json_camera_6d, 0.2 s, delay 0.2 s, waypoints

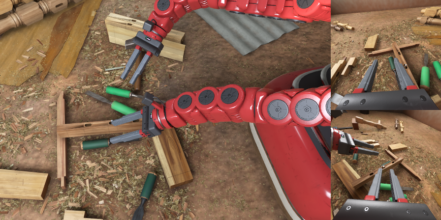R -110 -97 983, -50 86 4, -83 -50 25, 21. L -140 60 926, -88 27 38, -1 -82 57, 47. Camera 937, 3 -58 -81
{"right": {"position": [-0.110, -0.097, 0.983], "rotation": [-0.232, -0.090, -0.968, -0.833, -0.496, 0.246], "gripper": 0.021}, "left": {"position": [-0.140, 0.060, 0.926], "rotation": [-0.468, -0.505, -0.725, -0.006, -0.819, 0.574], "gripper": 0.047}}

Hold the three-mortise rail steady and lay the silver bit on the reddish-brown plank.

{"right": {"position": [-0.141, -0.054, 0.982], "rotation": [-0.268, 0.048, -0.962, -0.892, -0.391, 0.229], "gripper": 0.021}, "left": {"position": [-0.076, 0.013, 0.998], "rotation": [-0.596, -0.413, -0.689, -0.102, -0.812, 0.575], "gripper": 0.047}}
